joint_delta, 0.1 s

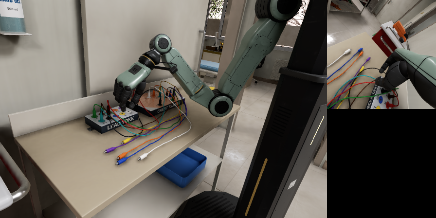R joints -60 14 122 23 -99 -44, 259 481 127, 19 11 -98, -36 93 3, 8, tips 20 37 148, 21 76 150, 8 52 89, -13 48 80. Torso joints 608. Base. Camera -378 748 424, 76 -51 -40, -52 -85 9

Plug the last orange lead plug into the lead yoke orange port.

R497478504558521361500t500500500i500500500m500500500r500500500 B500500500
